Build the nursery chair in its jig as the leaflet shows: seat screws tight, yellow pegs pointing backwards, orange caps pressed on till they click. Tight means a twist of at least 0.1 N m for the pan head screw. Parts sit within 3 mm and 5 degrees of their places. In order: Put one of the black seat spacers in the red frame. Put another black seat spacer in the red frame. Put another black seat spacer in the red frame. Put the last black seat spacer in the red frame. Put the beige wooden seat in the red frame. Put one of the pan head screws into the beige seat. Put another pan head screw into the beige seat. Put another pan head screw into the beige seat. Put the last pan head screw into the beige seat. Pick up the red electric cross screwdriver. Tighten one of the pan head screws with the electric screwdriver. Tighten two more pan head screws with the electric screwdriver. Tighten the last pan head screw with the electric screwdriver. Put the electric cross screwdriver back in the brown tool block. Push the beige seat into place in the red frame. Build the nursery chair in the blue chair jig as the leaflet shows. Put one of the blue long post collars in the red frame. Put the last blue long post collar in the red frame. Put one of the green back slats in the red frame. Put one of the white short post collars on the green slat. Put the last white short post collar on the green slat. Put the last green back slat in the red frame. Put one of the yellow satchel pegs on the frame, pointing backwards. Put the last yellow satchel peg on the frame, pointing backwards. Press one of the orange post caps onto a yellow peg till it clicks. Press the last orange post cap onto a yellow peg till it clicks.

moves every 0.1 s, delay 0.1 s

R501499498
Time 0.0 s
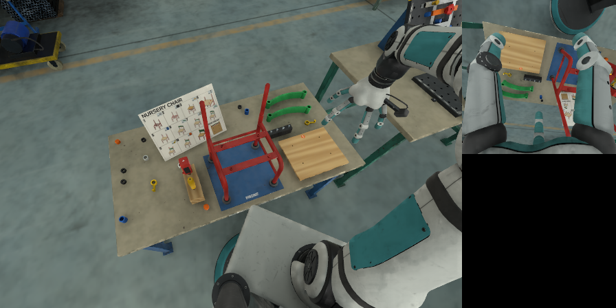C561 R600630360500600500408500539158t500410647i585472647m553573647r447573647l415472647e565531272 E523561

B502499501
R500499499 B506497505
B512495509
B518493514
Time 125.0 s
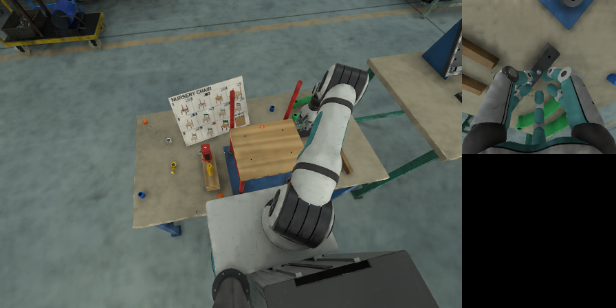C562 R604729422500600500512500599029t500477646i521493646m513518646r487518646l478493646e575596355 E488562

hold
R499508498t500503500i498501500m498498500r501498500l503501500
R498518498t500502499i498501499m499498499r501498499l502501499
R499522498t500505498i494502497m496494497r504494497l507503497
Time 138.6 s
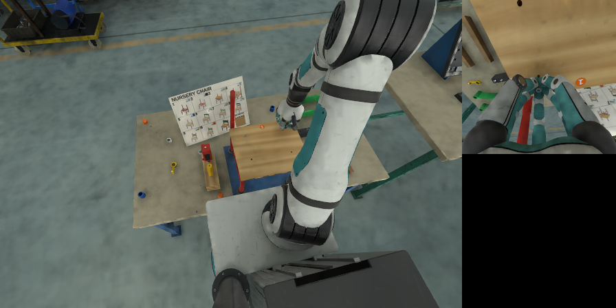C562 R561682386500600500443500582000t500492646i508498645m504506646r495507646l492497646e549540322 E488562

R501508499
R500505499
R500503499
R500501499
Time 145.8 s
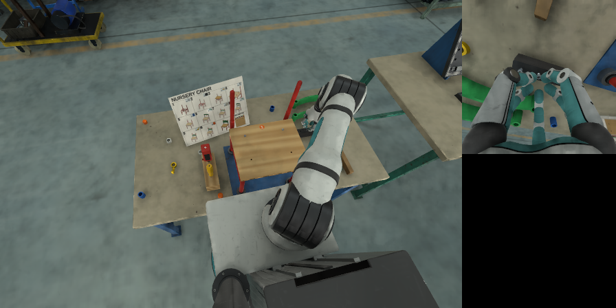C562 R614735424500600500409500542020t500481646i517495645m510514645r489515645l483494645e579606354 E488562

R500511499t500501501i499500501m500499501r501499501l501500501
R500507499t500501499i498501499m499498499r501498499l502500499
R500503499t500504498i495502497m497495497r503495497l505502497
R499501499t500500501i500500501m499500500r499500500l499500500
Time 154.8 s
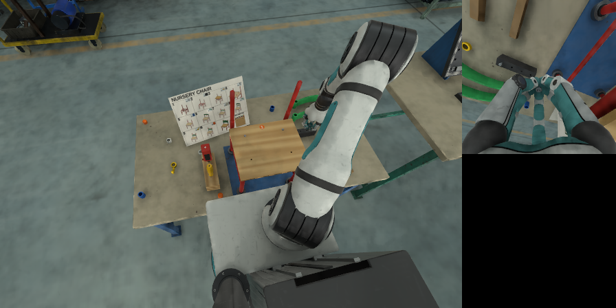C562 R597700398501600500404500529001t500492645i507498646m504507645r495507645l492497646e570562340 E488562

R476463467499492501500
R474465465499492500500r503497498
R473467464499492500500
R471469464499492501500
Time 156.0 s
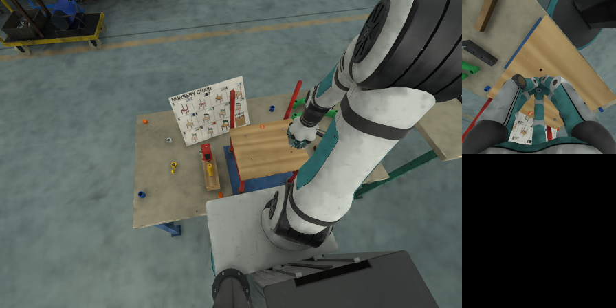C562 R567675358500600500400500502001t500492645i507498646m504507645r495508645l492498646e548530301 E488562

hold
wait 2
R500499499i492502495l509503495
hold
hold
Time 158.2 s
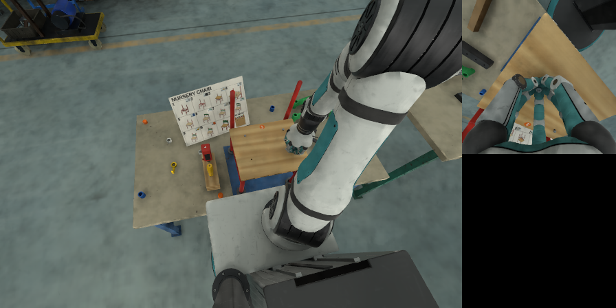C562 R567684357500600500400500501001t500492645i507498645m504507646r495508645l492498646e550533308 E488562

R500505499
R501503499
hold
R500500500
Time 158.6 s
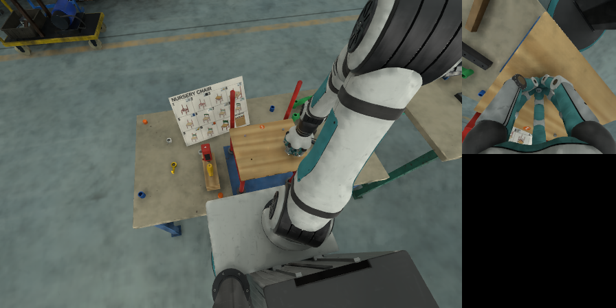C562 R567686357500600500400500501001t500492645i507498645m504507646r495508645l492498645e551534310 E488562

R500500499
Ri495502497m496495497r501497499l507503496
Rt500501500i498501499m499498499r500499500l502501499
Rt500499500i501500500m500501500r500501500l499500500
hold
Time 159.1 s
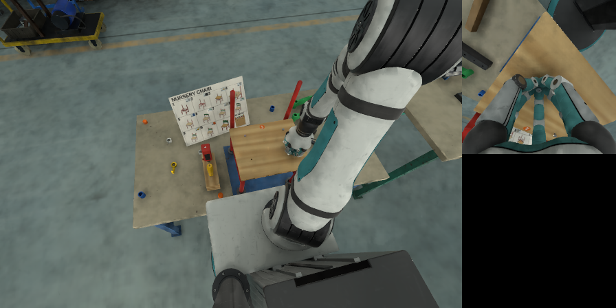C562 R567686357500600500400500501002t500492646i508498646m504507646r494508646l491498646e551534311 E488562

Rt500499499m501501499r500501499
Rt500499500i501499500r499501500l499499500
Rt500497500i503499500m502502500r498502500l497499500
hold
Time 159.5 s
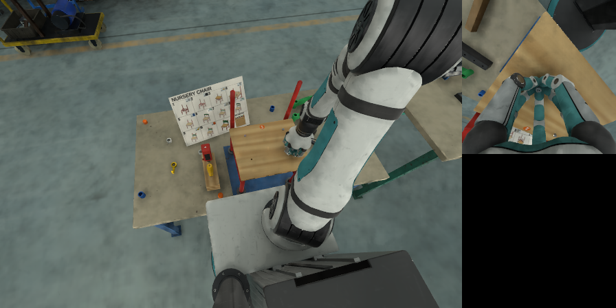C562 R567686357500600500400500501005t500490645i509497646m505509645r494509645l490497646e551534311 E488562

Rt500497500i503499500m502502500
Rt500498501i503499501m502502501r499501501l498499501
Rt500498501
hold
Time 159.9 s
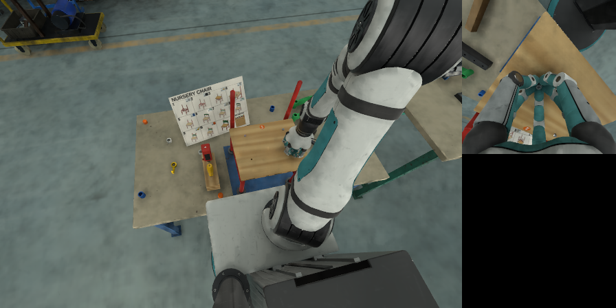C562 R567686357500600500400500501011t500487646i513496646m508511646r492511646l487496646e551534311 E488562

Ri501499500
Rt500499500
hold
hold
R501500501
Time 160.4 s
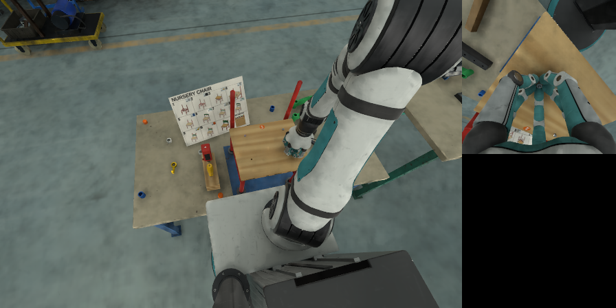C562 R567686357500600500400500501013t500485646i514495646m508512646r492512646l487496647e551534311 E488562

R502500502
R502500502l499499500
R502500501
R500500501
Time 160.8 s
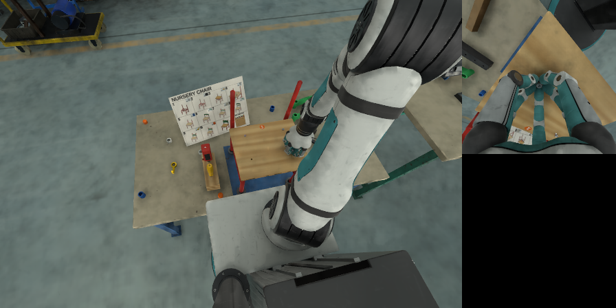C562 R567686358500600500400500501013t500485646i514495646m508511646r492512646l487496646e552534311 E488562

Rm501501500
R501499499
R502499496
R500500496
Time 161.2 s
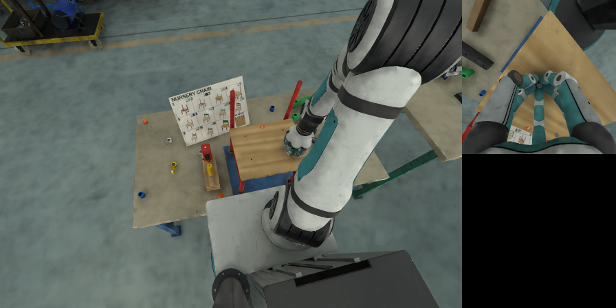C562 R568686358500600500400500501014t500485646i514495646m509512646r492512646l486495646e552534311 E488562

R497500497
hold
Rm499500500r500501500
R500499499
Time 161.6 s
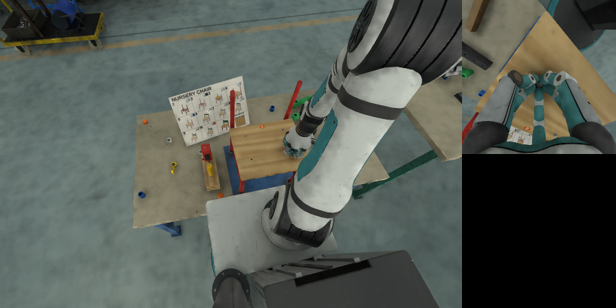C562 R567686357500600500400500501014t500485646i514495646m509512646r492512646l486495646e551534311 E488562

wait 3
Rt500496500i504499500m503503500r497503500l496499500
Rt500493500i507498500m504505500r496505500l493498500
hold
hold
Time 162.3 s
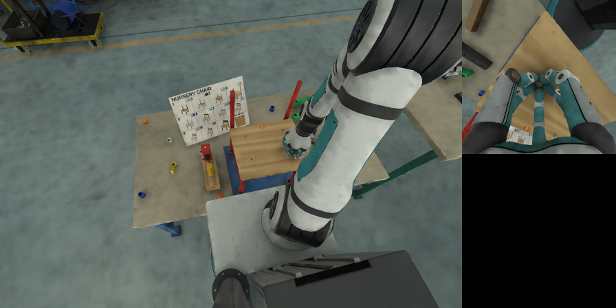C562 R567686357500600500400500501022t500480646i518494646m511515646r489515646l482494646e551534311 E488562

hold
hold
R500496499
R500489499
R503484502
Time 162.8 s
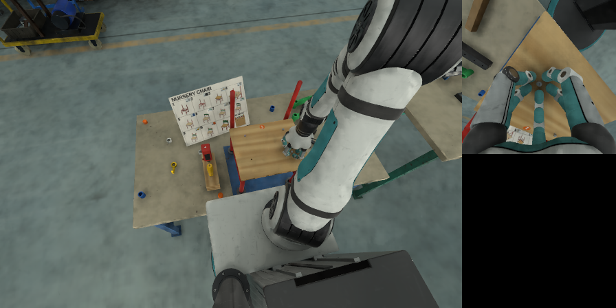C562 R567686357500600500400500501027t500478646i521493646m512517646r488517646l479493646e551534310 E488562

R509483507500499500500
R517485516500497500500
R526489527500495500500
R532496534499494500500
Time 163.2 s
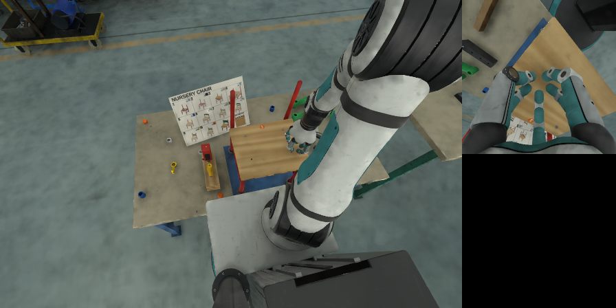C562 R570679361501600501400501499027t500478646i521493646m512517646r488517646l479493646e551532306 E488562

R534504537500493500500
R533512538500492500500
R531517537500491500500
R529521536501491500500
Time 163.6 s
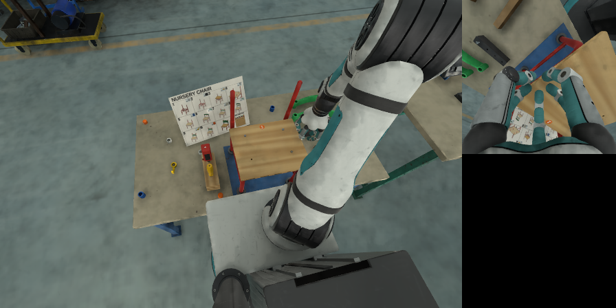C562 R584680376500600500401500489027t500478646i521493646m512517646r488517646l479493646e558539317 E488562

R528523535501491499500
R528525534501490499500t500499500m501501500r499501500
R527527533501490500500
R526530532501490500500
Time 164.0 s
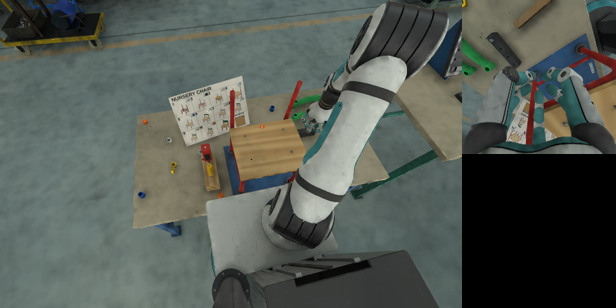C562 R597691392500600500403500474027t500478646i521493646m513517646r488517646l479493646e567552331 E488562

R525532531501491499500
R524532530501491499500i501500500l499500500
R523533530501492499500
R523534530501493499500
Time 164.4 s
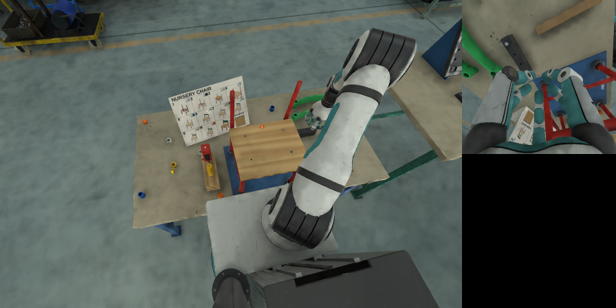C562 R608705406500600499408500461029t500477646i521493646m513518646r487518646l479493646e575569343 E488562

R523534530501493499500
R522533528501495500500
R521531526501497500500
R517526522
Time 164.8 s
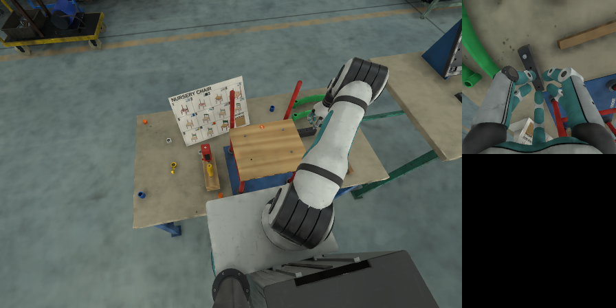C562 R618720419500600499412499452029t500477646i522493646m513518646r487518646l478493647e580591350 E488562

R511519515
R506511508
hold
hold
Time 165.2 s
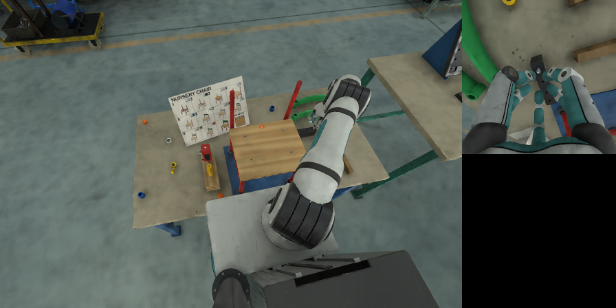C562 R623729426500600500413499451029t500477646i522493646m513518646r487518646l478493647e583608353 E488562

hold
R499499499
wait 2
R498498499
hold
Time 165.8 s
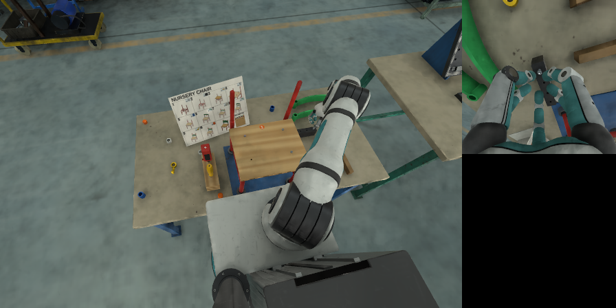C562 R624729426500600500413500451029t500477646i522493646m513518646r487518646l478493647e583609353 E488562

hold
hold
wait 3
R501508498t500503500i497501500m498498500r502497500l503501500
R501517498t500501500i498501499m498498499r501498499l503501499
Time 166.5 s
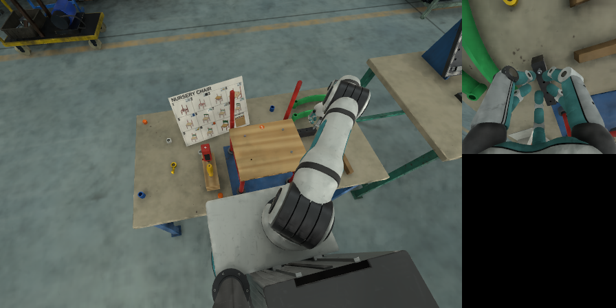C562 R623729426500600500413500451029t500477646i522493646m513518646r487518646l478493647e582608353 E488562

R501521498t500504498i493502497m496494497r504494497l507502497
R500519499t500501500i498500500m499498500r501499500l502501500
R499516498t500500501i501499501m501501501r499501501l499500501
R499511499t500501499i499500499m499499499r501499499l502501499
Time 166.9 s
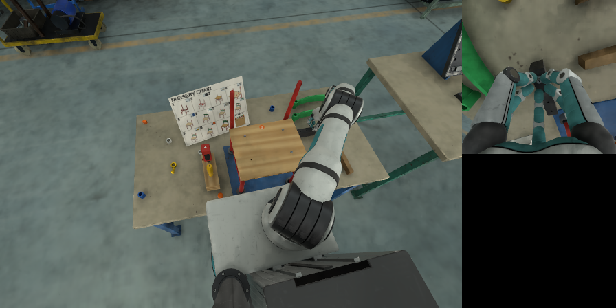C562 R624739426500600500413500451021t500480646i517494645m511515645r489515645l483494645e583617353 E488562

R500507499t500500501i501500501m500500501r500501501l500500501
R500504499t500503501i498501501m499498501r501498501l502500501
R499501499t500501499i498501499m499498499r501498499l502501499
Rt500501500i500500501m500500501r500500501l501500500
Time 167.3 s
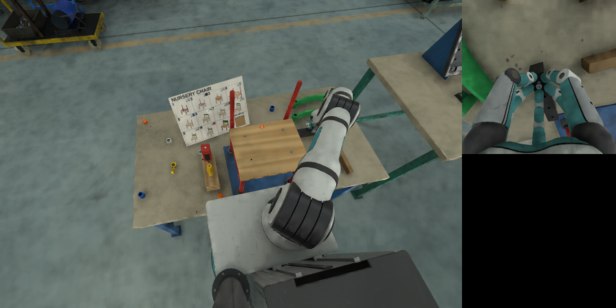C562 R624742426500600500413500451021t500481647i518494646m511514647r489515647l483494647e583621353 E488562

Rt500503500i498501500m499498500r502498500l502501500
Ri498501501m498498501r502498501l503501501
Rt500504500i496501500m497496500r503496500
Rt500505500i495501500m497496500r503496500l505501500
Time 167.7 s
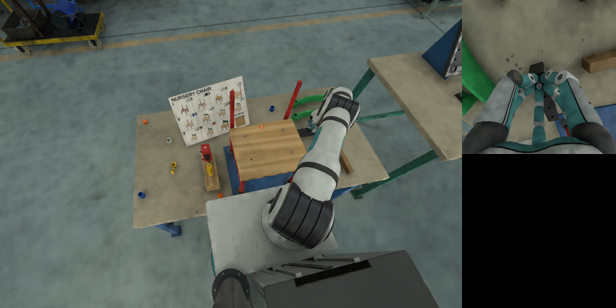C562 R624742426500600500413500451015t500484646i516495647m509512647r491513647l486495647e583621353 E488562

Ri495501500m497496500r503496500l505502500
Rt500504500i495502500m497496500r503496500l505502500
Rt500501500i495502500m499499500r503495500l502501500
Rt500502499i496501498m497496498r502496498l504501498
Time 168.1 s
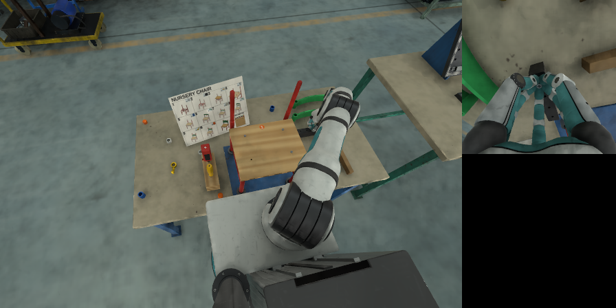C562 R624742426500600500413500451008t500488647i512496648m507510648r493510648l489496648e583621353 E488562

Rt500506496i492503494m494493494r505493494l509503494
Rt500508496i490503493m493491493r506492493l511504493
Rm494491494r506492494
Rm496494496
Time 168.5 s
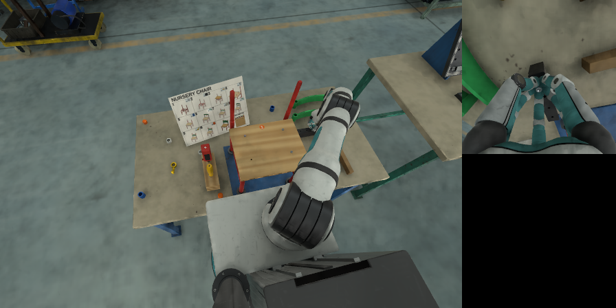C562 R624742426500600500413500451000t500491645i508497645m505507645r495506645l492497645e583621353 E488562

hold
hold
R499491499i493503496
R498482498
R493473493
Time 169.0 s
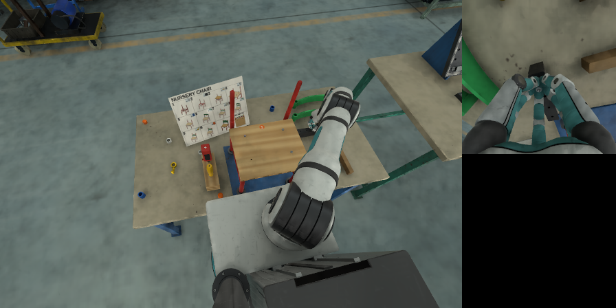C562 R624741426500600500413500451000t500491646i508497645m505506645r495506645l492497645e583620353 E488562

R487468487
R481463481
R476460476
R473459473499501500500
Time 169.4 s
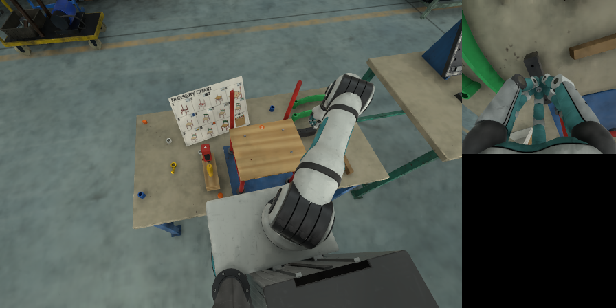C562 R619728421500600501413501451000t500491646i508497645m505506645r495506645l492497645e581599352 E488562

R472459473499500500500
R471460473499497500500
R471461472499493500500
R471461472499491501500
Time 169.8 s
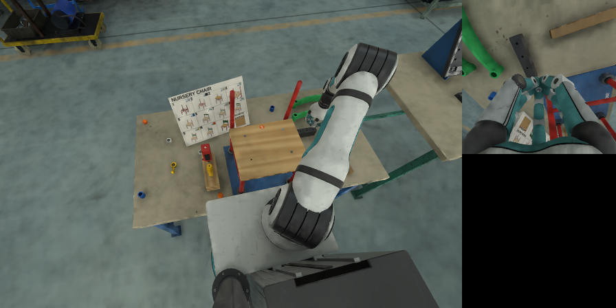C562 R607711410501600500414501450000t500491646i508497645m505506645r495506645l492497645e575575346 E488562

R471461472499489501500
R470462472500488500500
R469464472499487500500
R468466472499486501500
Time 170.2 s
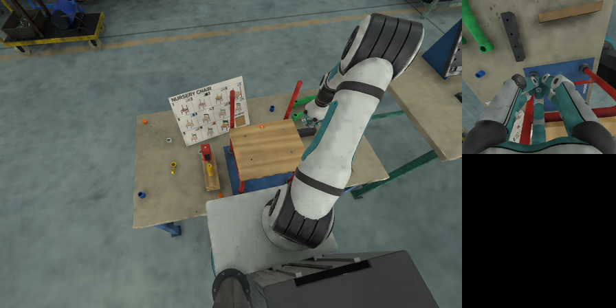C562 R595694398501600501422501437000t500491646i508497645m505506645r495506645l492498645e566555336 E488562

R467469473499486501500t500505497i493502496m495495496r504495497
R465478476499487501500
R463486479499488500500
R458492481499487500500
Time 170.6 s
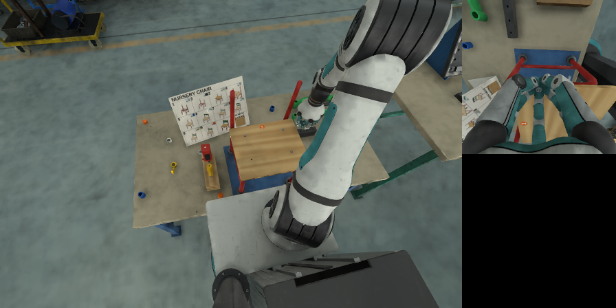C562 R580682387501600500436501423000t500491645i508497645m505507645r495506645l492498646e557542324 E488562

R452494480500486501500
R450495480500487501500
R450495481500488501500
R449496481499488501500
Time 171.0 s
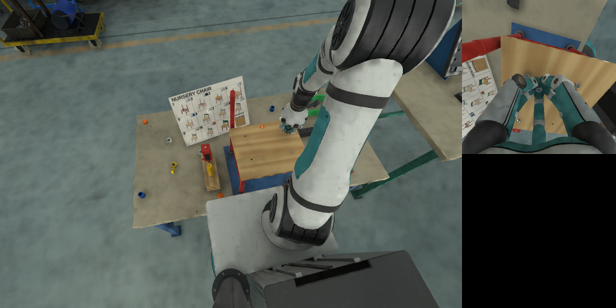C562 R560679379501600500453501412000t500491645i508497645m505507645r495506646l492498646e548536316 E488562

R449496481499489500500
R452496482500492500500
R456497484500495501500
R466498488
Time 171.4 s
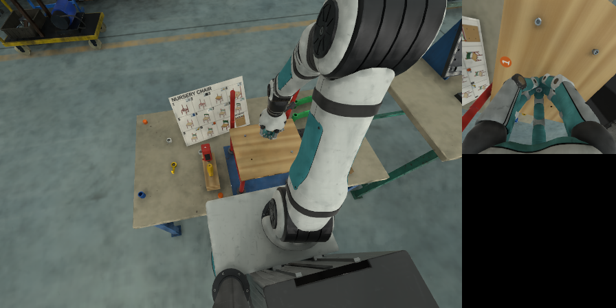C562 R539678371502600500467501406000t500491645i508497645m505507645r495506646l492498646e539533310 E488562

R478498492
R490499496500500501500
hold
R501499499500500501500
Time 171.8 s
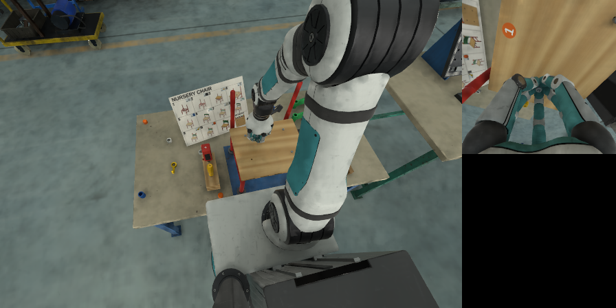C562 R528677367501600500469500405000t500491645i508497645m505507645r495506646l492498646e536532308 E488562

hold
hold
B493504499
B480512497
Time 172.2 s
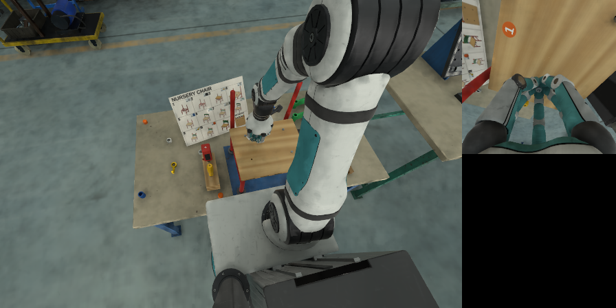C562 R528677367500600500469500405000t500491645i508497645m505507645r495506646l492498646e536532308 E488562

R500498497 B469519496
B464521496
B466520496
Rt500505497i494501497r505495496 B476514497
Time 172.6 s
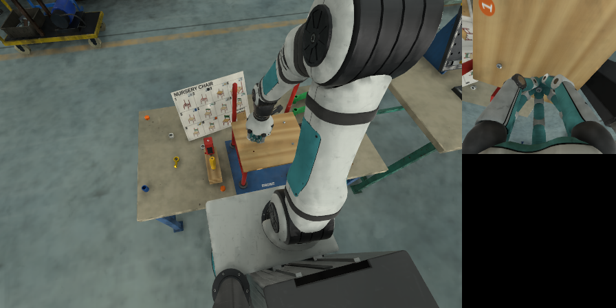C562 R528677367500600500469500405000t500491645i508497645m505507645r495506646l492498646e536532307 E488562

B490506498
hold
hold
hold
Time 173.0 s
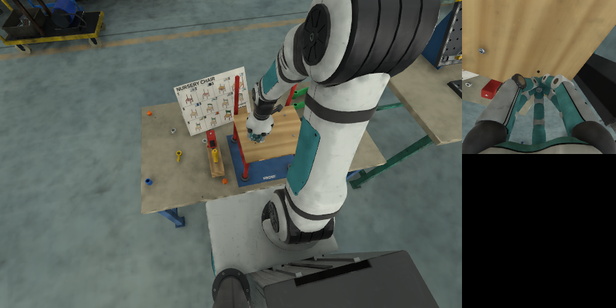C562 R528677368500600500469500405000t500491645i508497645m505507645r496506646l492498645e536532309 E488562

hold
hold
hold
hold
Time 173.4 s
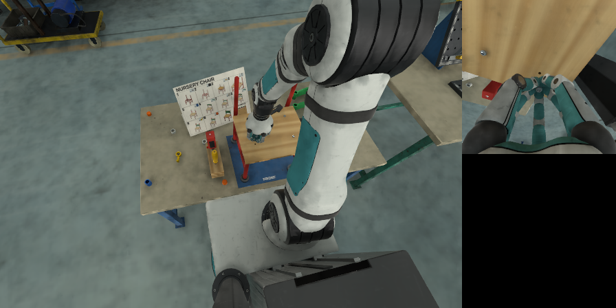C562 R528677367500600500469500405000t500491645i508497645m505507645r496506646l492498645e536532308 E488562

hold
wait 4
R502499499
hold
R502500499
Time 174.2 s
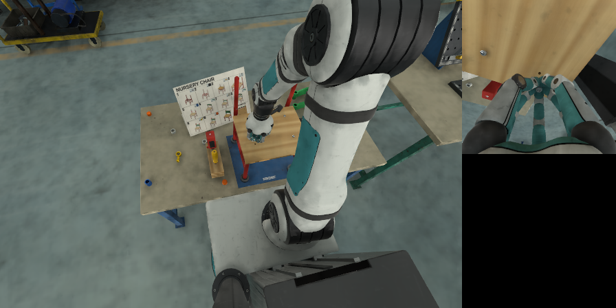C562 R528677367500600500469500405000t500491645i508497645m505507645r496506646l492498645e536532308 E488562

hold
hold
R501505498
R501511498
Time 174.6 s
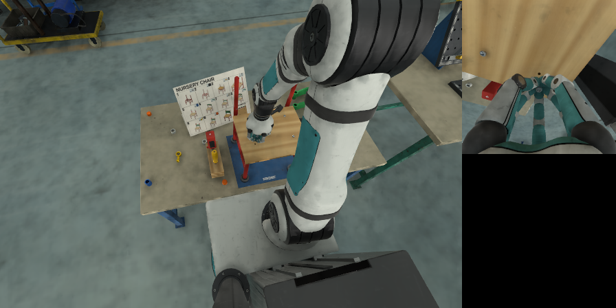C562 R528677367500600500469500405000t500491645i508497645m505507645r496506646l492498645e536532308 E488562

R501514499
R501514500
R501512499
R501508499
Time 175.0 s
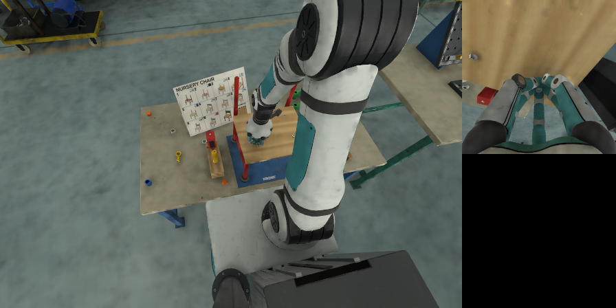C562 R528684367500600500469500405000t500491645i508497645m505507645r496506646l492498645e535534313 E488562

R501505499
R501503499
hold
R501500499
